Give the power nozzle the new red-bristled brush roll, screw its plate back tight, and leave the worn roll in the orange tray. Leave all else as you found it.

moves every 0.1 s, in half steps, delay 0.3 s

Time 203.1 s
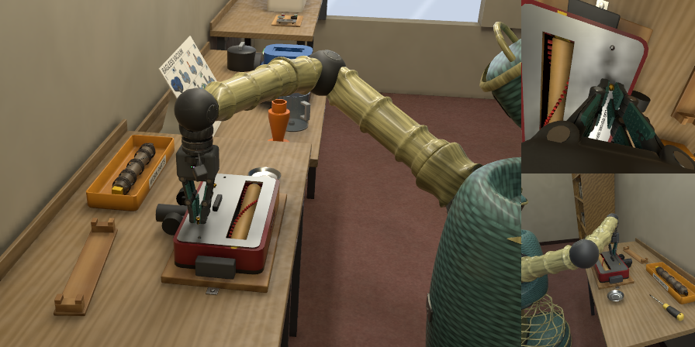C526 R471674552500600500401500516010e545625645

R500504500
hold
R502504498
hold
R500502500
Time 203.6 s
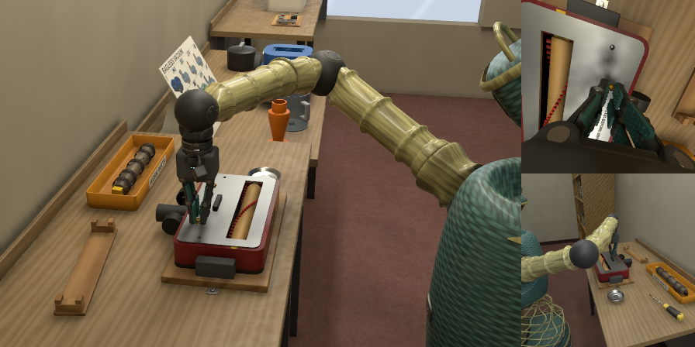C526 R471674552500600500401500516010e545626646

hold
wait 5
R500500498500500500516
hold
hold
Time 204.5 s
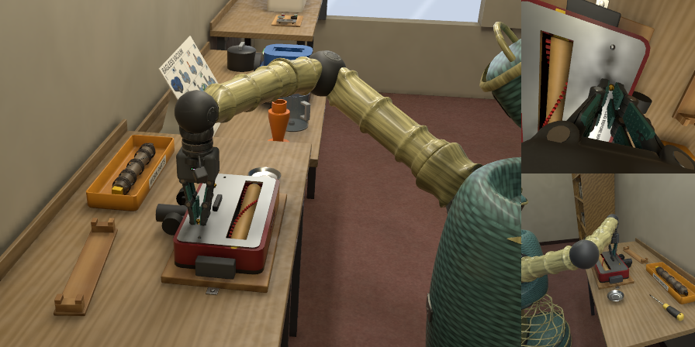C526 R471675552500600500401500516010e545626646

hold
R500498500
R500494500
R500488500
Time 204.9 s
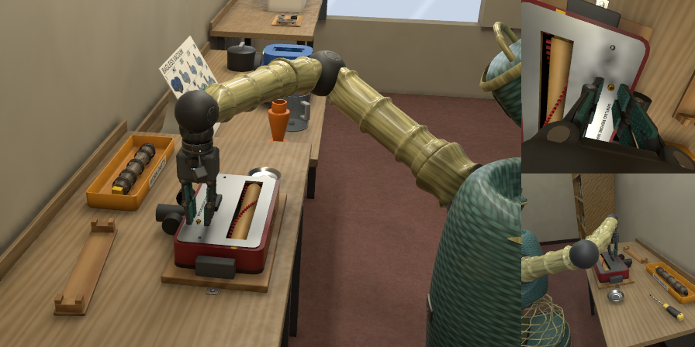C526 R472675552500600500401500516026e545626646

R500476500
R500462502500502502500
R499440514499510508500
R497426534499522516500
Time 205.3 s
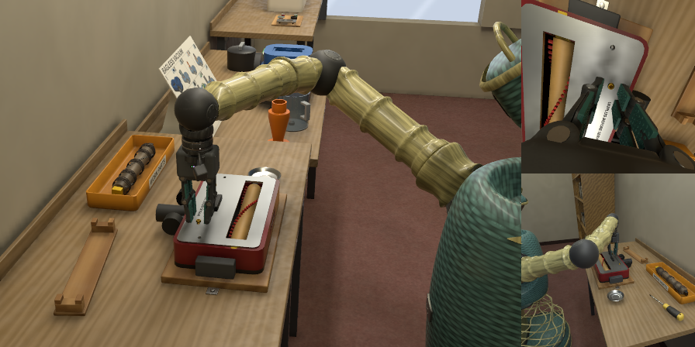C526 R471671552500600500401500516026e545625645

R494432568497534530500
R490452595498542542500e586504568
R486472613497548554500e599526581
R484488615495554560500e605538581
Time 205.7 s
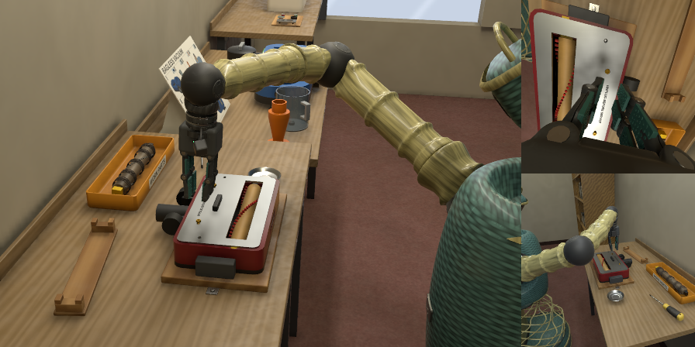C526 R471658560487599500406488531026e554620650

R486496613491556561500e602550575
R488496613487556561530e597558567
R488498617483558557500e585562556
R488498617478558548500e572560544
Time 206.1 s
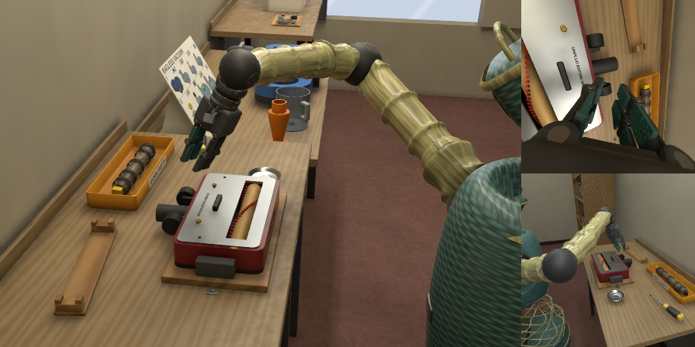C526 R468654588445583511443453567026e576627667

R488500617471558536500e559550533
R490500618464558527500e550544526
R490500618460558521500
R490502618458558518500
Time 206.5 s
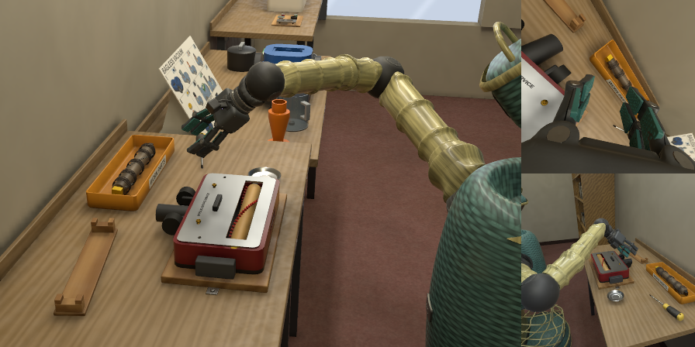C526 R466654610429566524487455588056e593640676

R490500618456558516500
R490500618457558514500
R490500618453558504500
R492502616449556491500
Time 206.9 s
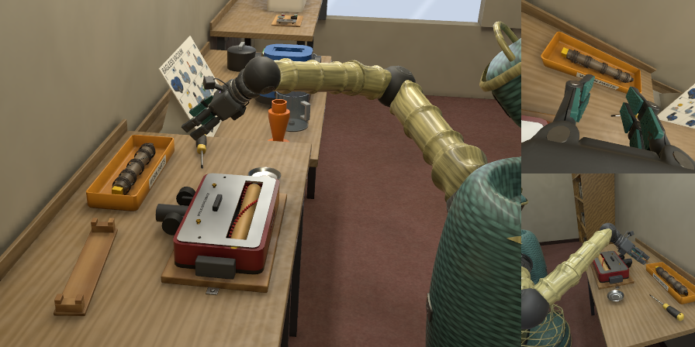C526 R464654640433565534538491592056e601646680

R492500612448556479500e471490491
R492502610448556469500
R493512608449556463500
R493528602451554460500
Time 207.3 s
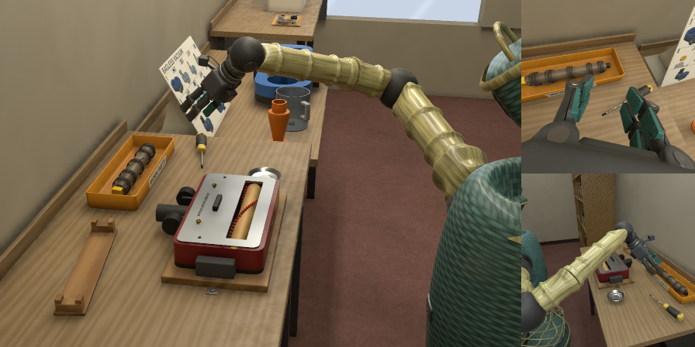C526 R463654665453583531573517566056e600646680

R495556586457550460500
R494578568465544465500
R496586542476536474500
R500578518485526483500
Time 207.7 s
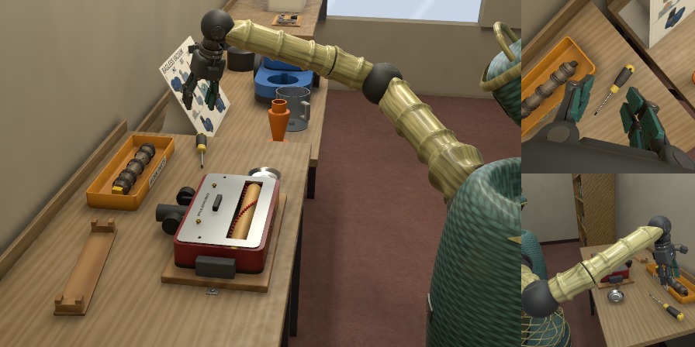C526 R462664686488599509596510526056e585642675

R500558502493516489500
R498536496498510496500
R500516496
hold
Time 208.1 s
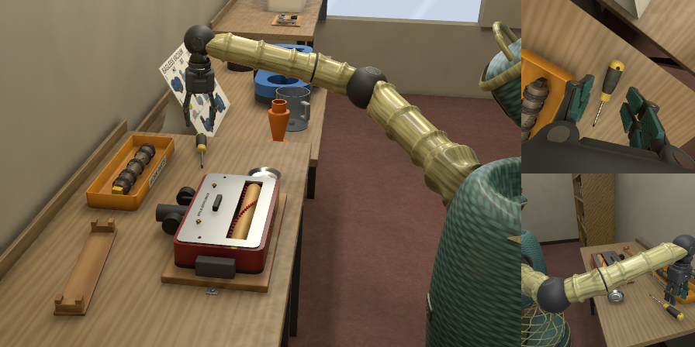C526 R462679691500600499600500509056e578645673

hold
hold
R501520508
R505542516e507522507
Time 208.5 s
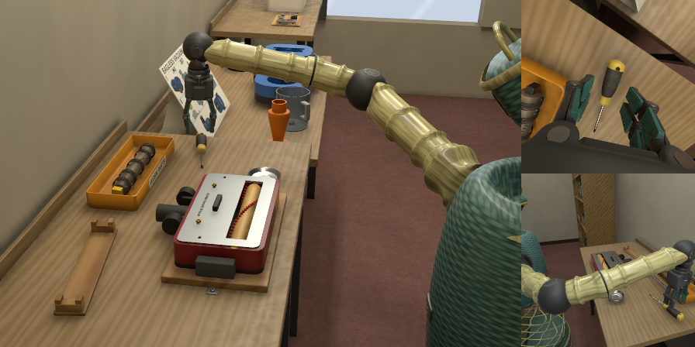C526 R462680690500600500600500507056e578645673

R503552512e505528508
R500546502
R500536498
R502530496
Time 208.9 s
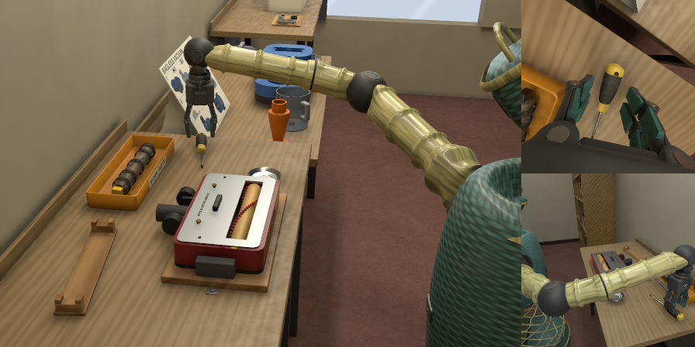C526 R462688693500600500600500508056e579649674

R501516494
hold
R500498496
R500498498500500500471
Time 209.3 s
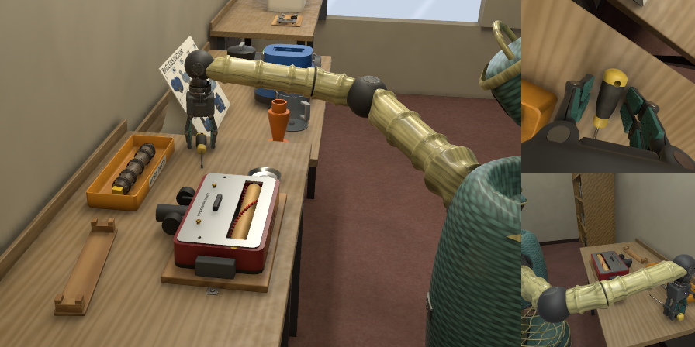C526 R463695693500600500600500508056e580651675

hold
hold
hold
hold
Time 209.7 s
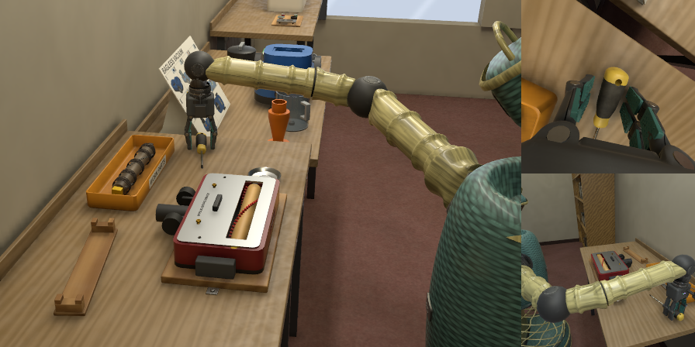C526 R462694692500600500600500508031e580651675

hold
R500500500502502500493
R500500500502500500504
R500502500500500500500
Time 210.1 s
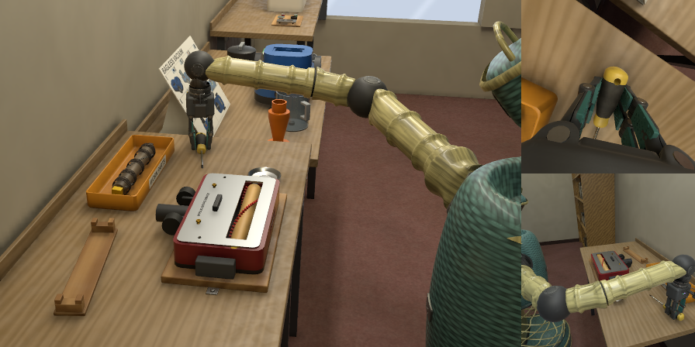C526 R462694693500600500600500508031e580651675

hold
hold
hold
hold
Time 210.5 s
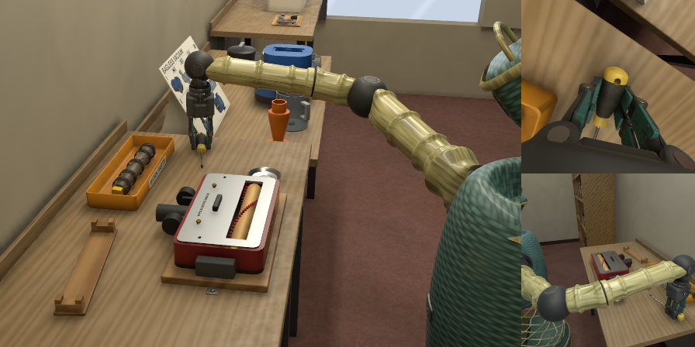C526 R462694693500600500600500507031e580651675

R502476502512500501500
R502446504526500502500
R501416506544500504500
R499402510558500505500
R495398510568498506500
R494406505572496506500
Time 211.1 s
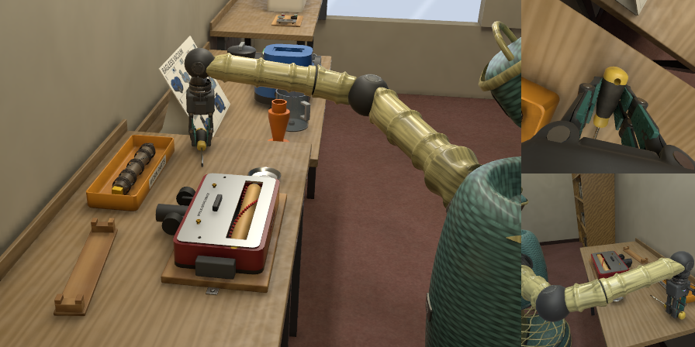C526 R463685695498598518600500507031e582647675

R492418501574492508500
R490434497569486510500e514492503
R492448497569478512500e527508512
R496466500565474514500
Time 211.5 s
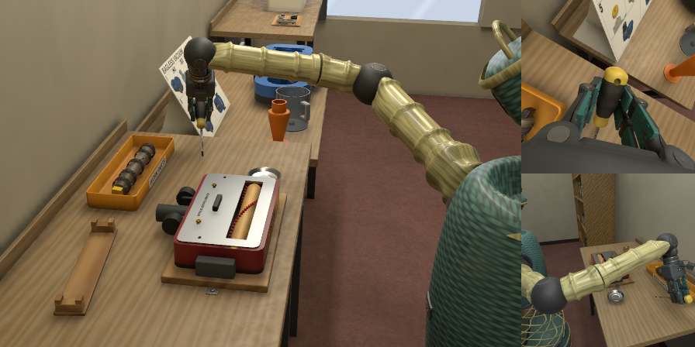C526 R461665697493577564599501511031e583639673

R504480496565472518500
R511484485562468522500
R519494484558466525500
R525506490552466525500
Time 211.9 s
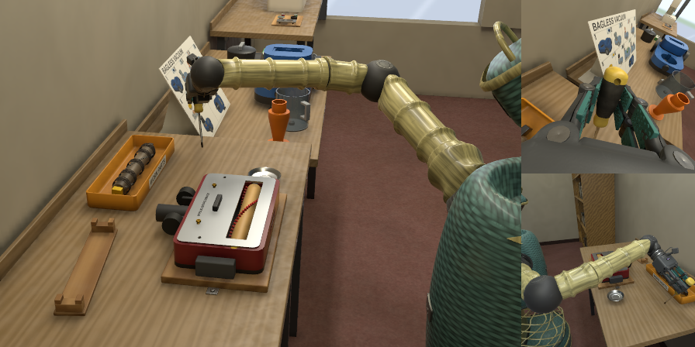C526 R461656696473536589596500529031e591642677

R526520500540472522500
R524524502529478517500
R514518497517488510500
R505512494
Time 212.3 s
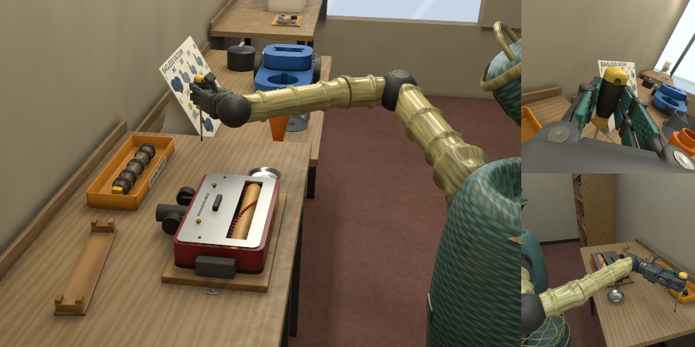C526 R464657693451499587587500549031e607653682

R498510496
R498508496
hold
R500506500
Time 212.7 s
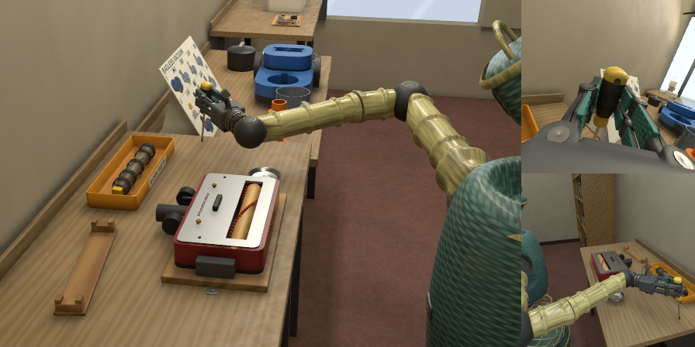C526 R467661693445487583583500555031e611657683

hold
hold
R500508502493500493500
R500510502485500489500
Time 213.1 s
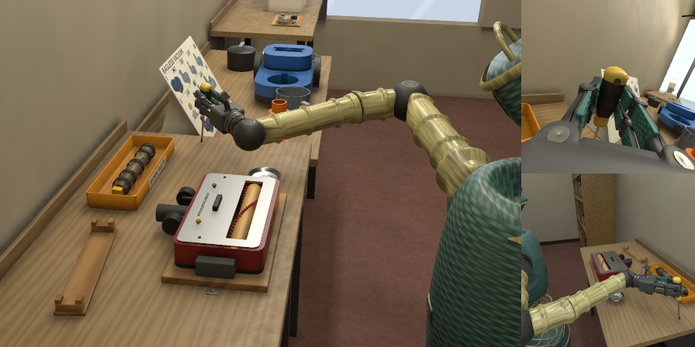C526 R467661693445487583583500555031e611657683

R502510502473500482500
R500510502464500473500
R498510502460500470500
R498510500460500472500
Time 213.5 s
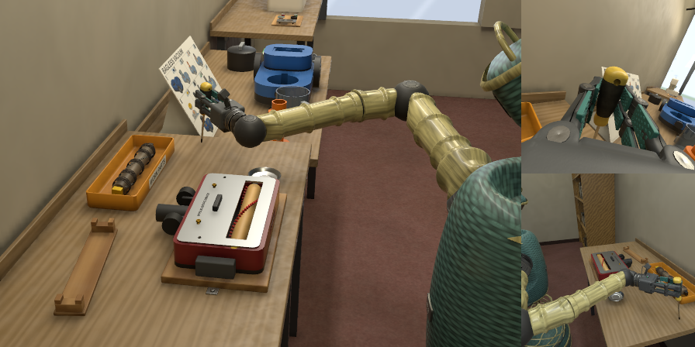C526 R467661693445499583583501555031e612656683

R500510500460500472500
R500512502458500472500
R498512502460500472500
R496512502460500470500
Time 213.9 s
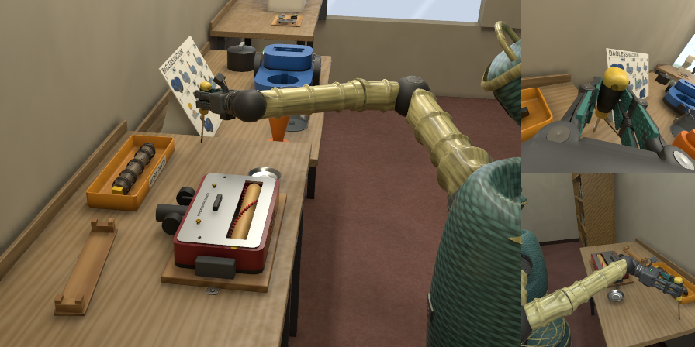C526 R467660693448533579583500555031e611652683

R496512504458500470500
R498512504458500472500
R498512504460498472500
R496512504460498472500
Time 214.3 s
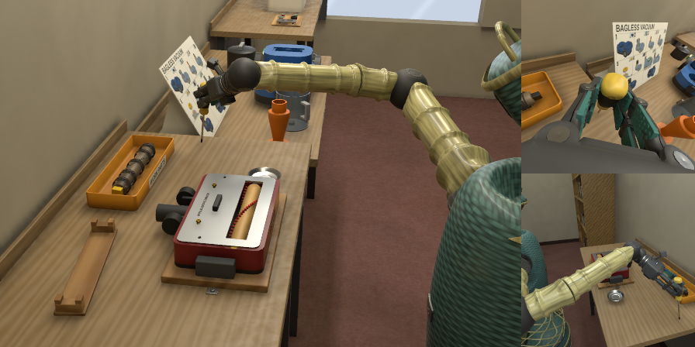C526 R467659693458563565584500555031e606645681

R496514504460500472500
R496514504458500472500
R495514506458500470500e448482479
R495514506460500472500e446488479
